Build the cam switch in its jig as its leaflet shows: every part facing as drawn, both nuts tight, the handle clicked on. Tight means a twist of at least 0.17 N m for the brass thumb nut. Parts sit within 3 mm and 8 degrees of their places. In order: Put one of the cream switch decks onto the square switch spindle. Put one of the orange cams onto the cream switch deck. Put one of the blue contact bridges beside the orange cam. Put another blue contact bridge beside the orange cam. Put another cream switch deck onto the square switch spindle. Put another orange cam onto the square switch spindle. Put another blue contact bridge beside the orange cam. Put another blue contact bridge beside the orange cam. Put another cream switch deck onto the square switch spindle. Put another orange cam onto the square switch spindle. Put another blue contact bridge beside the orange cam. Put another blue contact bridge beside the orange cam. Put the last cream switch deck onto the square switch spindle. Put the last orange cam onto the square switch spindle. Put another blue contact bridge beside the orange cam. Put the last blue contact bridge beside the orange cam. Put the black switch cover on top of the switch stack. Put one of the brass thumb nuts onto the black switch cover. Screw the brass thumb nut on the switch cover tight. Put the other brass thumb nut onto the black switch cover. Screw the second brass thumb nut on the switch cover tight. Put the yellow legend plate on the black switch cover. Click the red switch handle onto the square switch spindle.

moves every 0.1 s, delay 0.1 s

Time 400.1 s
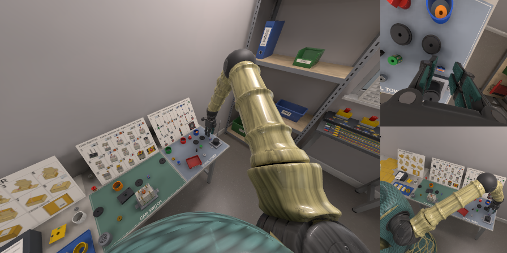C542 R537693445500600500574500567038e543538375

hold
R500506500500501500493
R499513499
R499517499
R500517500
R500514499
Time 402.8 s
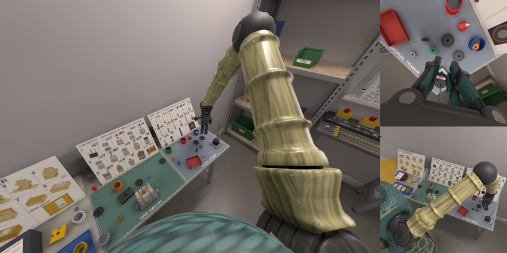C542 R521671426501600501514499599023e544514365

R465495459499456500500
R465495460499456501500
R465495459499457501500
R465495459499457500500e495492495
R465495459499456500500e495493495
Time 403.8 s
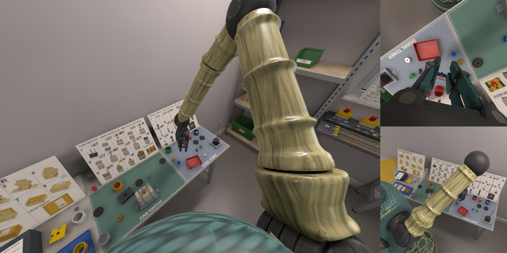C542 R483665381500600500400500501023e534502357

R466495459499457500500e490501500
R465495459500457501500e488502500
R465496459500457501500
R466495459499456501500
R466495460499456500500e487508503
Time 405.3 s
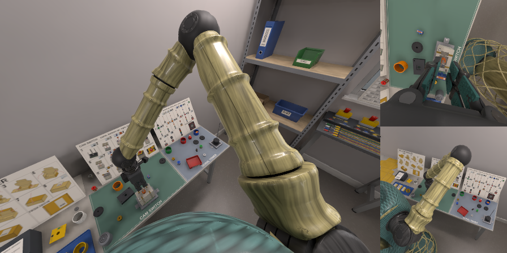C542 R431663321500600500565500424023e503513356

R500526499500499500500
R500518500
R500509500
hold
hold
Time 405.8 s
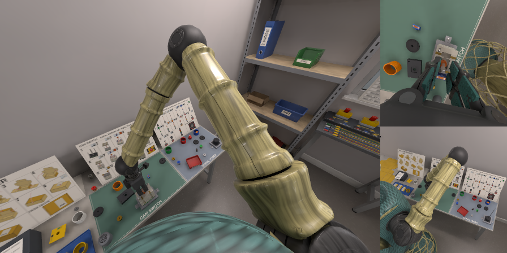C542 R431673320501600500566500425023e495521357

hold
R500500500
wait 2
R500505501
R500510501500500501500
R499510500
R500508500
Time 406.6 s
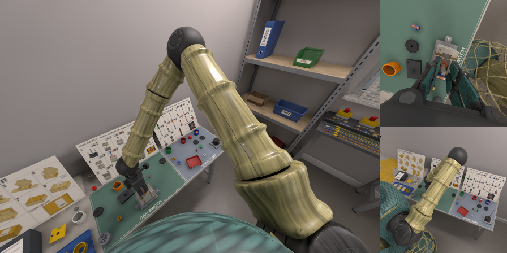C542 R431675320500600500566500425023e493522357

R500504500
R500501500
hold
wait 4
R500501500
R500502500e502505504
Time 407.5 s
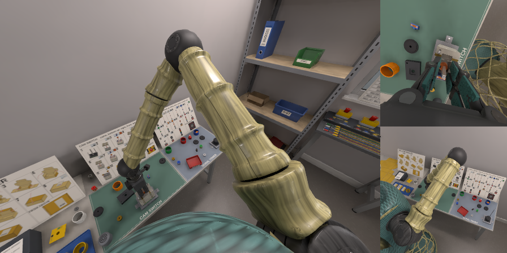C542 R431678321500600500566500425023e492523357

R499504499e501506504
R500505500e498505501
Re498502500
hold
hold
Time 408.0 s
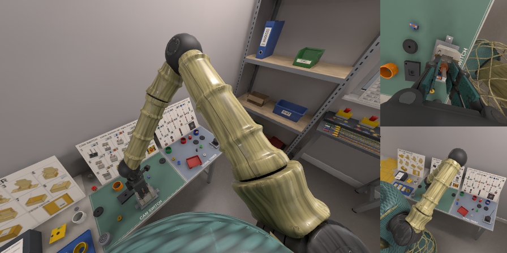C542 R431680321500600500566500425023e492525358

hold
R500501500
R500502499
R500503499
hold
hold
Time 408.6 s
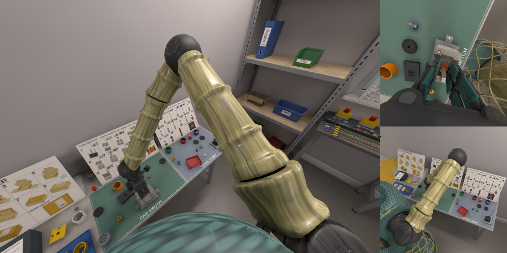C542 R431680320500600500566500425023e491526358

R500500500
hold
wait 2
R500500500500500500515
R500500500500500500508
hold
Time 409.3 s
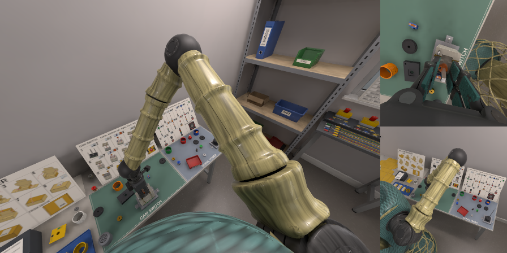C542 R431680320500600500566500425035e491526358

hold
hold
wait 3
R500490500
R499479500
R499466500e520480499
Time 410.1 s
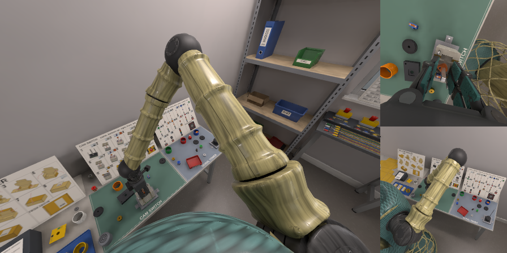C542 R431679320500600500566500425031e492524357

R500459501
R499464506
R498475513499501499507
R497495522499502499500e516506510
R497515532500502500500e508518514
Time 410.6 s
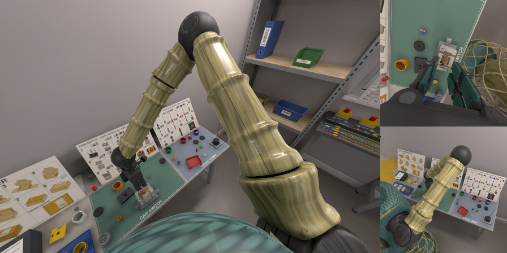C542 R430661324500600500566500425034e503514357

R496529539500503500500e503527516
R495536542500503500500e500533517
R495539543500503500500e499535516
R495539541501503500500e498534514
R497537532501502500500
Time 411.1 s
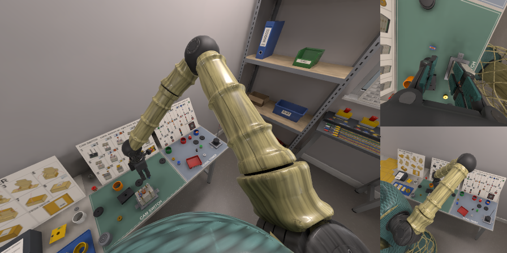C542 R428676344500600499562499421038e506529366

R498533521501502501500
R499526511
R499518504
R500510501
hold
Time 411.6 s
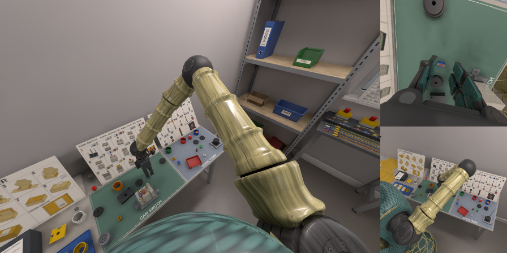C542 R427692355500600499560499420038e503542369

hold
hold
hold
hold
hold
R499507501500500500493e499508502
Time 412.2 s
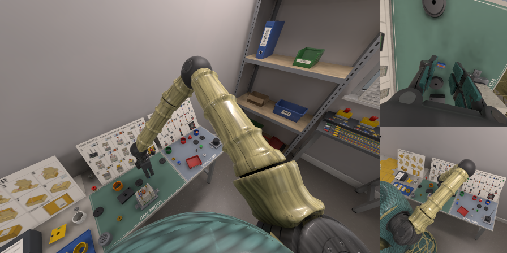C542 R427692355500600500560500420038e503542369

R498514502e497514503
R498518502e494515502
R499519501e493514501
R500516500e495512501
R501512499
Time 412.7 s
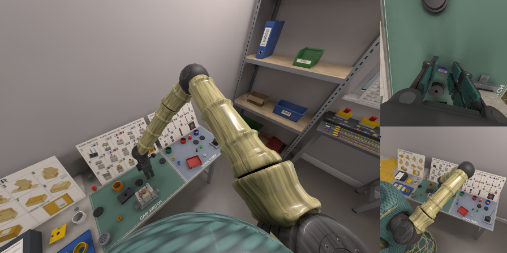C542 R427701356500600500560500420031e501549370

R500506500
hold
hold
R500500500500500500483
R500500500
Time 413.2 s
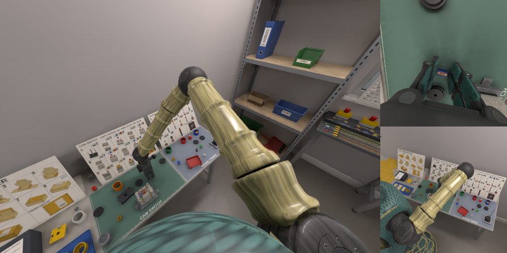C542 R427703356500600500560500420031e499551370

hold
hold
hold
hold
R500489500
R500477499
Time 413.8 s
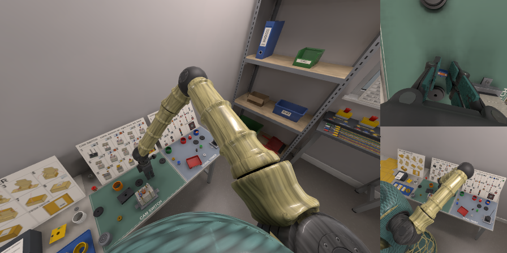C542 R427703356500600500560500420023e499551370

R501464496e511474497
R504455490500499499500e516467496
R508453479500498499500e515462493
R513456466499497500500
R514459460499497500500
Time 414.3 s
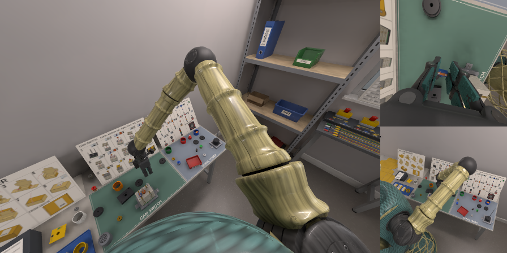C542 R429681349500600500561500421023e505535368

R514460461499497499500e509463486
R513465466499497499500e510471488
R511473471499497499500e508477490
R509485477e503486493
R506498482e497496497
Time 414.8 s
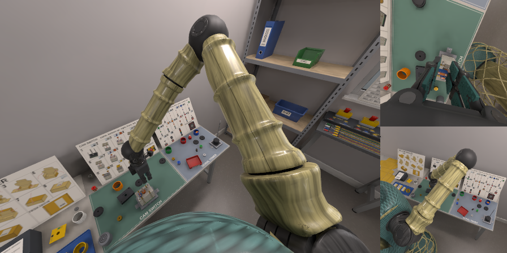C542 R436663330500600500566500425023e509515360

R503515490500499500500e489507500
R502527496500499500500e484515503
R501526499
R500518500
R500509499
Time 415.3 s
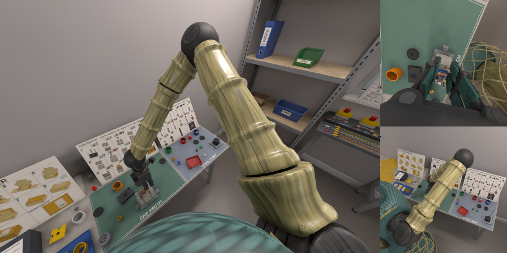C542 R438672326500600500566499425023e504519360

hold
hold
hold
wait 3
R500505500
R500510500500501500500
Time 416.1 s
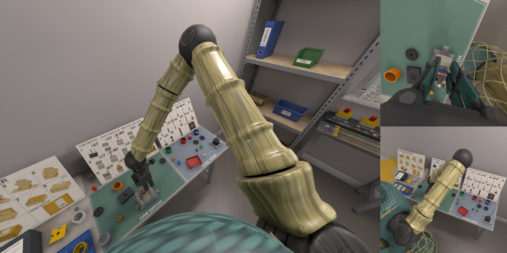C542 R437674326500600500566500425023e502520360

R500510500
R500508500
R500504500
hold
hold
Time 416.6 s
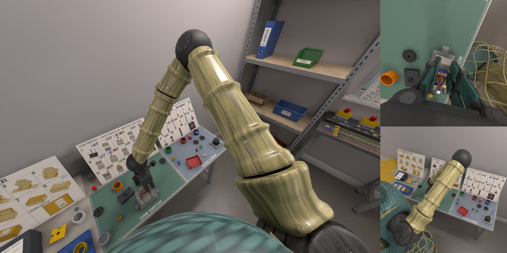C542 R438678326500600500566500425023e499523360

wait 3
R499501500500499500500
R499503500
R499504500
R499505499e499505502
R500503499
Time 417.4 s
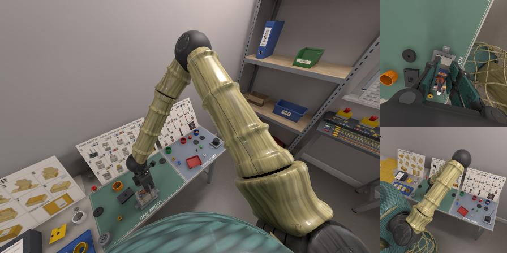C542 R437679327500600500566500425023e499524360

hold
hold
hold
R500502500
R500503500
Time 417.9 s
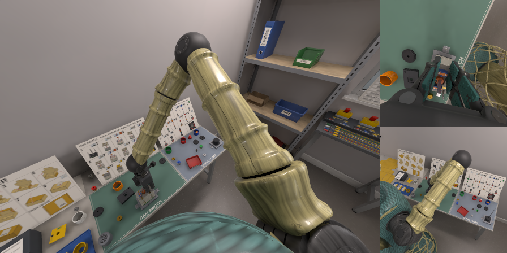C542 R437680326500600500566500425023e499525361

R500502500
R500501500
hold
hold
R500500499500500500515
R500500499500500500508
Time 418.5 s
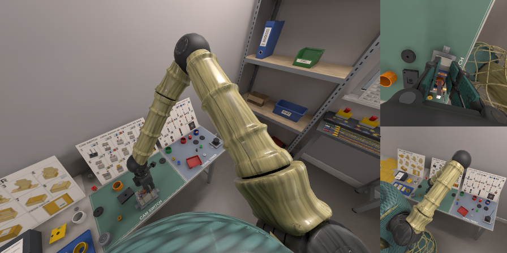C542 R437681327500600500566500425023e498525361

R500500500
hold
hold
hold
R500489500
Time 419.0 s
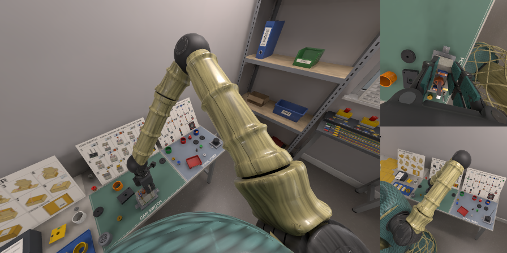C542 R437681326500600500566500425031e498525361

R500477500
R499466500e519479497
R497462500500499500540e522479497
R488470499500498500540e511486497
R476483499500498500540
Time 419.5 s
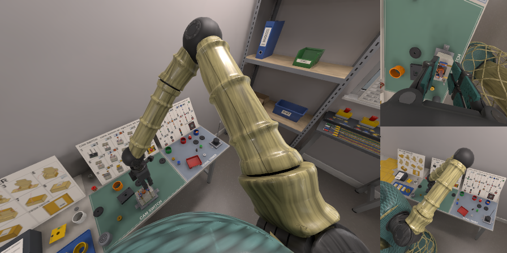C542 R436666327500600500567500426034e505517359

R461498498500496499531
R450510498500495499500e467524499
R445517498500494500500e462532499
R445522498500494501500e460534497
R453533497500495501500e461537496
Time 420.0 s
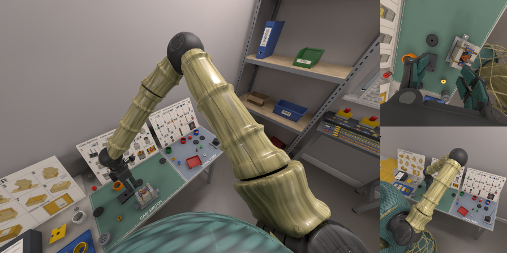C542 R412668326501600500573499432074e493524358

R464542497500496501500e465540496
R479544499e473535497
R492539500501499501500e481526497
R499530500e488519498
R500520500e493513499
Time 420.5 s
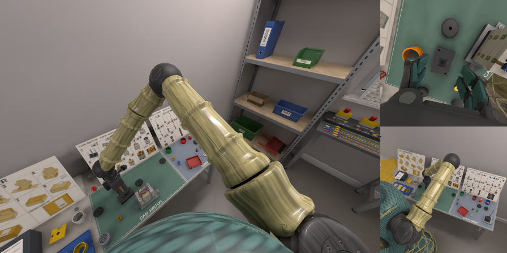C542 R398689325501600499577499436074e476544356

R501509501
R500502500
hold
hold
hold
hold
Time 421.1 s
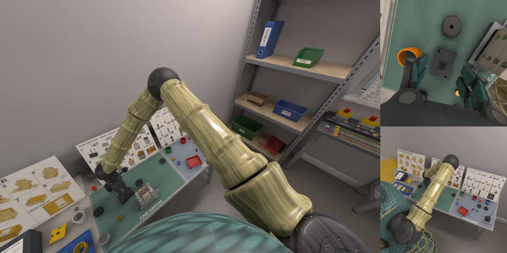C542 R398693325500600500577500436074e474548356

hold
R499507499500500500492
R497515498
R497519498
R498519499
R500516499e496512500
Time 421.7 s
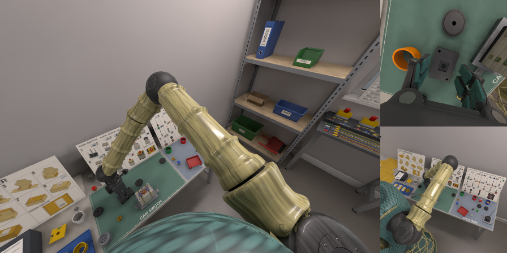C542 R397698324500600500577499436066e472552356

R500512499e498511501
R500507500
hold
hold
R501500500500500500478
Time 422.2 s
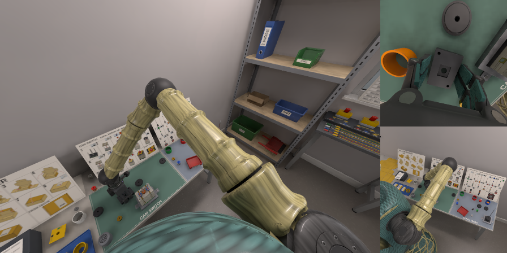C542 R397704324500600500577500436066e470556355

hold
R500500500
hold
hold
hold
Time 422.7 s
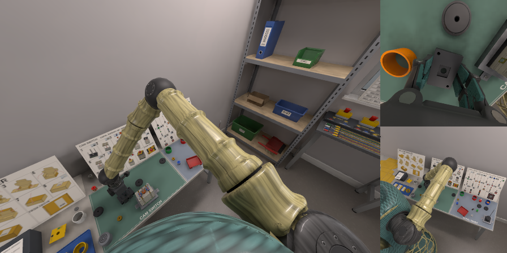C542 R397704324500600500577500436055e470556356

R500491500
R500480500
R500467500
R500457500e515472503
R500450500500501500500e520468504
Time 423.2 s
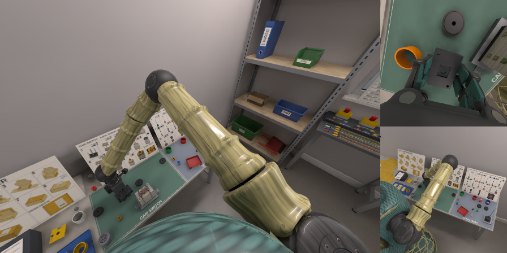C542 R397693324500600500577500436055e472549355

R502447500e521465502
R511449499499501500500e524463501
R521455498499503499500e528464502
R535467497500505499500e530467502
R545479496500506499500e532471503
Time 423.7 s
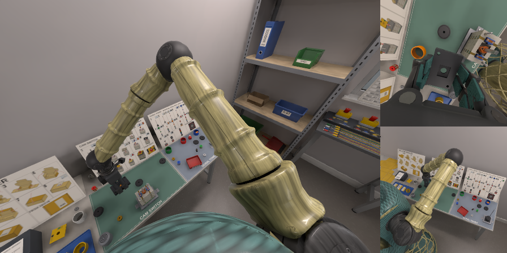C542 R404667324500600500574500433055e485529356

R548489495499506500500
R546495495499505499500
R539500496500505499500
R530503497500504499500e512491500
R518508498e506501503
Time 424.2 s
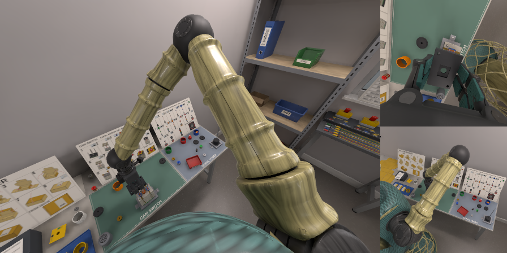C542 R428663321499600500567501426055e499515356

R508511500500501499500
R502507500
R500502499
hold
hold
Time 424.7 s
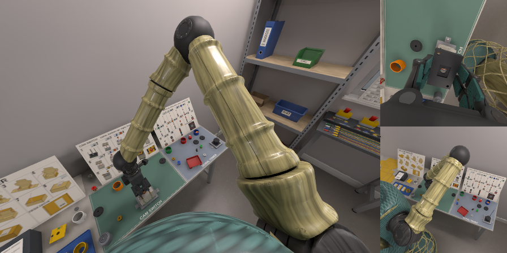C542 R431666321500600500566500425055e499516356

hold
hold
R499507500
R500514500
R500517500
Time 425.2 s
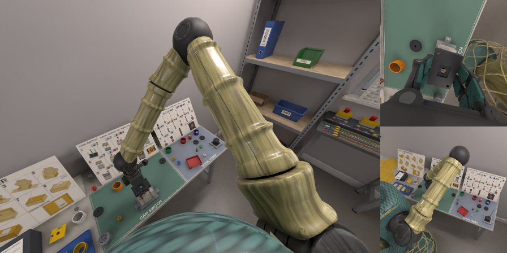C542 R431668321500600500566500425055e498517356

R500518500e491512503
R500517500
R500516500
R500514499
R500512499
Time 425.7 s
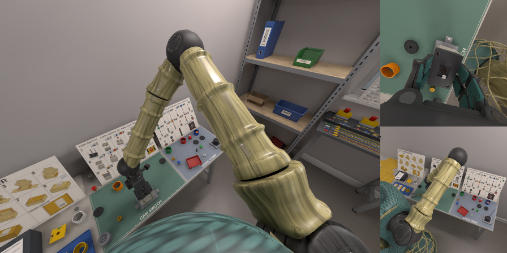C542 R431678321500600500566500425055e493523357

R500506500
hold
hold
hold
R500500500500500500515
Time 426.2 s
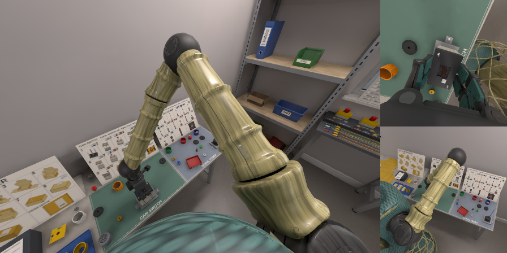C542 R431680321500600500566500425055e491525357

R500500500500500500510
hold
hold
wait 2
R500493500
R500485500e511491501
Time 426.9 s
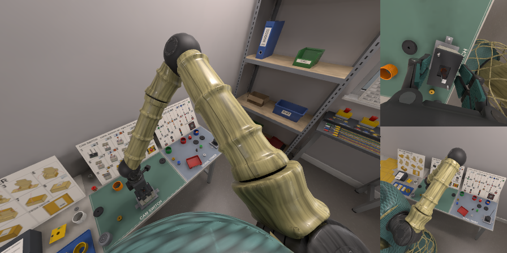C542 R431680321500600500566500425066e491525357

R500475499e516485500
R500468500e519480499
R500467500e519480498
R499470500
R500476500
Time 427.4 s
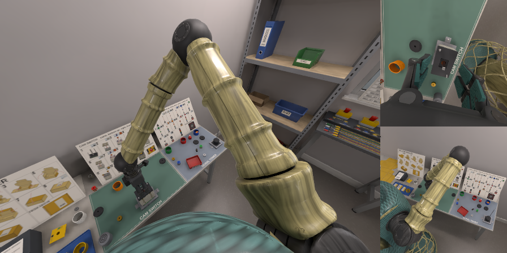C542 R431667321500600500566500425066e499516356

R500482500
R500490500
hold
hold
hold
